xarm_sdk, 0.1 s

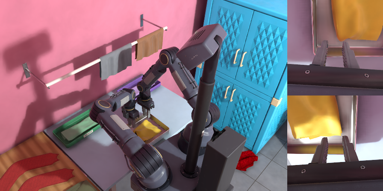R 482 -217 71, -13 0 -99, 99 -2 -13, 27. L 483 -92 71, -13 0 -99, -99 2 13, 28. Base. Camera -445 721 1351, 54 -53 -65, -69 -72 2
right.set_servo_cartesian([482.3, -217.3, 71.1, -172.6, -0.1, 88.6])
right.set_gripper_position(211)
left.set_servo_cartesian([482.9, -92.2, 70.8, 172.2, -0.1, -91.1])
left.set_gripper_position(213)
base.move(0.0, 0.0, 0.0)

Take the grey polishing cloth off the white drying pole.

right.set_servo_cartesian([480.8, -221.0, 95.4, -176.1, 0.0, 89.1])
right.set_gripper_position(235)
left.set_servo_cartesian([482.3, -86.0, 95.3, 175.8, -0.1, -90.7])
